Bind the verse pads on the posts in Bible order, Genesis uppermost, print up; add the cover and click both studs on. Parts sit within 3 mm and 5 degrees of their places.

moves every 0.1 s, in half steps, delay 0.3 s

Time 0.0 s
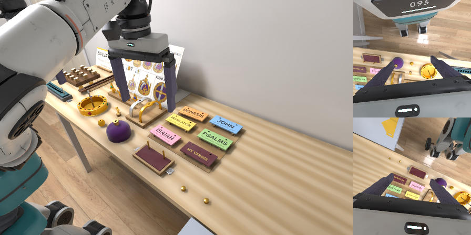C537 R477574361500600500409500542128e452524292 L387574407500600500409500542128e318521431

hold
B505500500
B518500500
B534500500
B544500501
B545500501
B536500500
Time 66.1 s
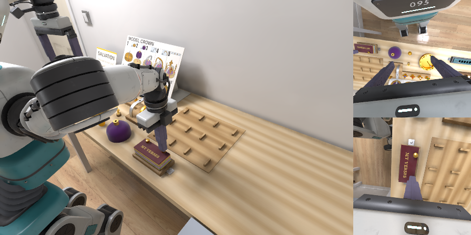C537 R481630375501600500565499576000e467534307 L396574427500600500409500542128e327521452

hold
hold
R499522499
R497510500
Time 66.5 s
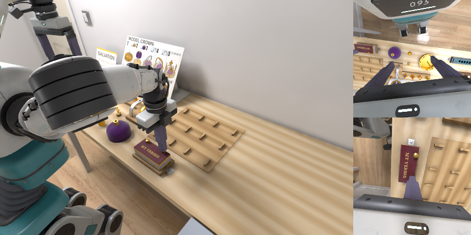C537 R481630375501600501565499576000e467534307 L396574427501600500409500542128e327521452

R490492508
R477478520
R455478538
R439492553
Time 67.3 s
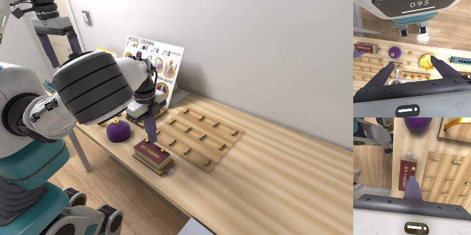C537 R468627386501600500565500576000e472534314 L397574427500600500409500542128e327521452

R499524504
R500522500
R501528499
R501534499
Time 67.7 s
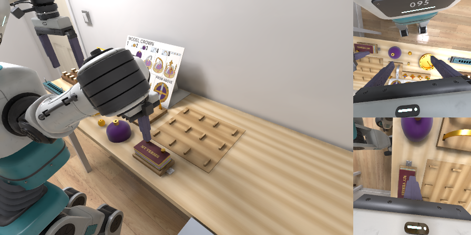C537 R466630388501600500565499576000e476535319 L397574427500600500409500542128e327521452

R500534500
hold
hold
R499522499
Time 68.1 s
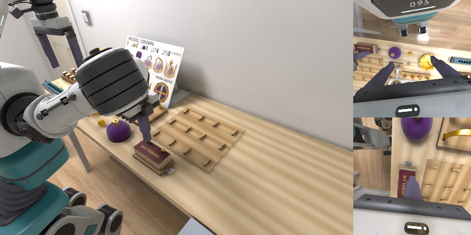C537 R466630388501600500565499576000e476536319 L396574427501600500409500542128e327521452

R499512499
R499500499
R500490500501500501524
R500488500500500500500
hold
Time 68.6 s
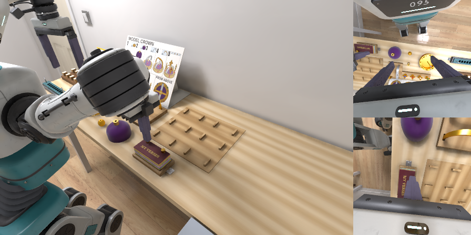C537 R466630388500600500565500576000e475536318 L397574427500600500409500542128e327521452

hold
hold
R500506500
R500510500
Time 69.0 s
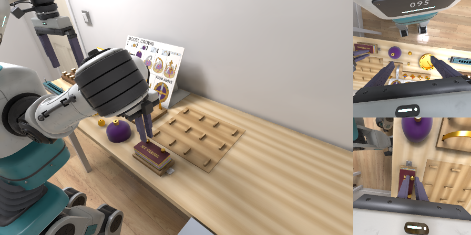C537 R466628388500600500565500576024e475535318 L397574427500600500409500542128e327521452

R500514500
R501514499
R500510500
R500506500500500500485
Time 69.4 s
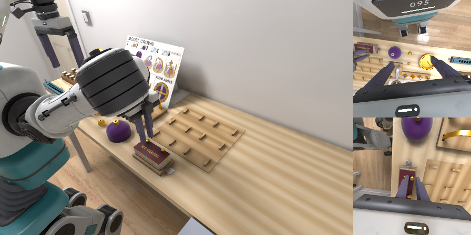C537 R466630388500600500565500576024e476536318 L397574427500600500409500542128e327521452

R500506500
hold
hold
hold
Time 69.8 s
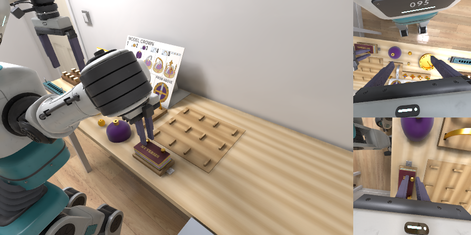C537 R466632388500600500565500576024e476536319 L397574427500600500409500542128e327521452

hold
hold
R500498500
R500494500
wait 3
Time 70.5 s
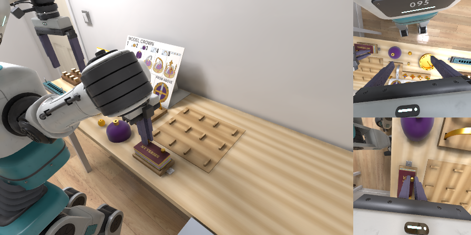C537 R466632388500600500565500576014e476536319 L397574427500600500409500542128e327521452

hold
hold
R500502503
R500504503500500500510
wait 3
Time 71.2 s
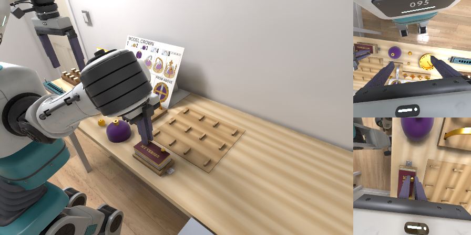C537 R466632388500600500565500576014e476536319 L397574427500600500409500542128e327521452

hold
R499490499
R501480496
R518478484
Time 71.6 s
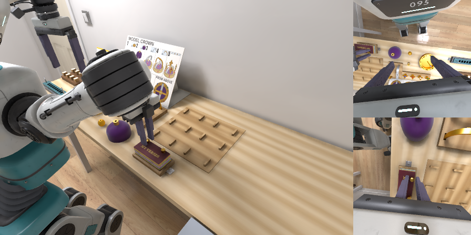C537 R466632388500600500565500576024e476536319 L397574427500600500409500542128e327521452

R538480467
R554488455
R560498449500500500500
R549506458
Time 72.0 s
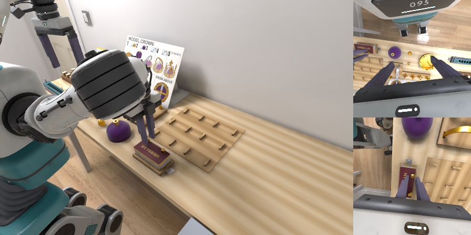C537 R471627383500600500565500576024e472535313 L397574427500600500409500542128e327521452

R534512471
R516518485
R504520496
R500516500
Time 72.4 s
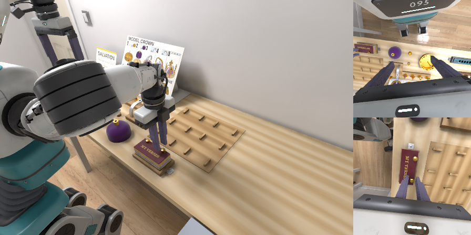C537 R480629375500600501565500576024e467535306 L397574427500600500409500542128e327521452

R500508500500500500485
R500504500
R500502500
hold
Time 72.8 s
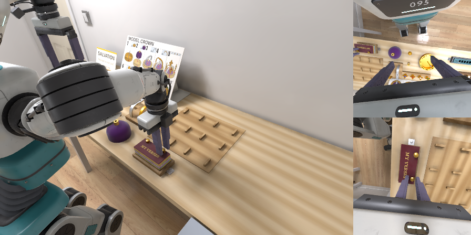C537 R481632375500600500565500576024e468535307 L397574427500600500409500542128e327521452

hold
hold
hold
hold
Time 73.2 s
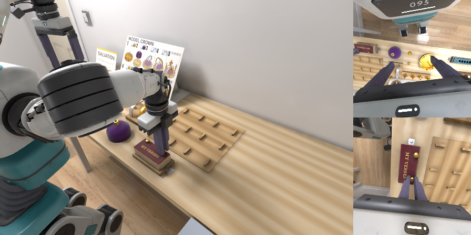C537 R481632375500600500565500576013e468535307 L397574427500600500409500542128e327521452

R500498500
R500494500
hold
hold
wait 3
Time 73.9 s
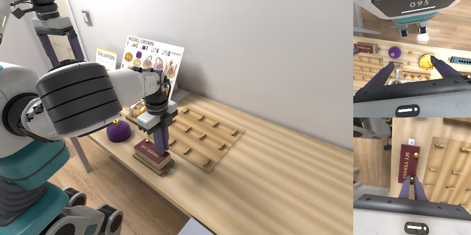C537 R481632375500600500565500576013e467535307 L397574427500600500409500542128e327521452

R500502500
R500504500500500500510
R500504500
hold
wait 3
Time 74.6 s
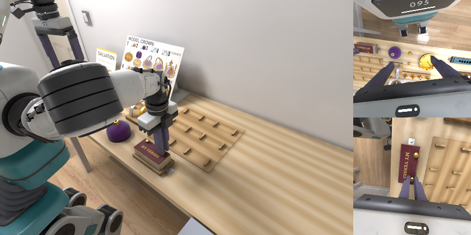C537 R481632375500600500565500576019e468535307 L397574427500600500409500542128e327521452

R500498500
R500490500
R500480500
R497462500
R493446502500500500540
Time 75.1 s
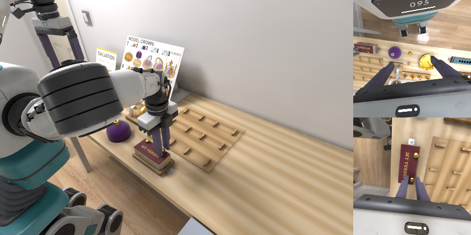C537 R481632375500600500565500576023e467535307 L397574427500600500409500542128e327521452

R479434505500500500540
R465430509500500500540
R459438509500500500540
R461452510499500501534
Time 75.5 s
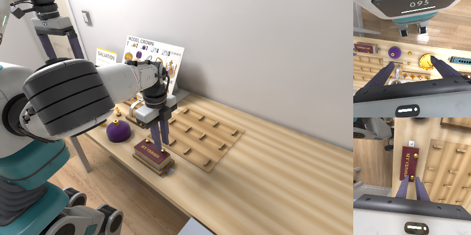C537 R479620375500600501565499576034e463532304 L397574427500600500409500542128e327521452

R472468507
R485482505
R493492502
hold
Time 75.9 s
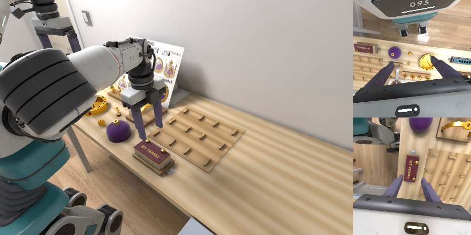C537 R471609377501600500565500576063e460529304 L397574427500600500409500542128e327521452

R500500500
hold
hold
hold
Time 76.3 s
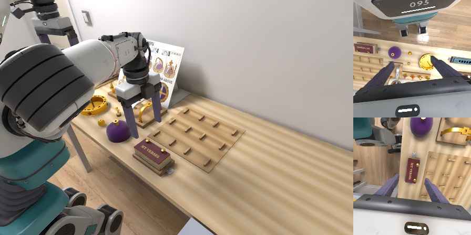C537 R470608377500600500565500576089e460529304 L397574427500600500409500542128e327521452

hold
hold
hold
hold
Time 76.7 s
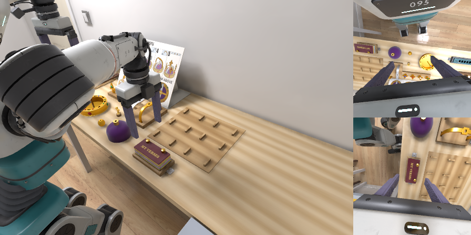C537 R470608377500600500565500576089e460529304 L397574427500600500409500542128e327521452

hold
hold
hold
hold
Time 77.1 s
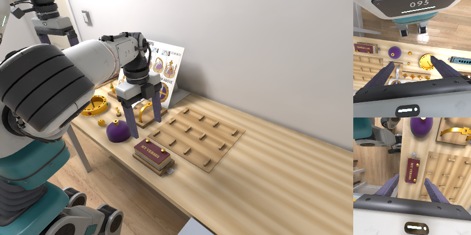C537 R470608377500600500565500576089e460529304 L397574427500600500409500542128e327521452

done
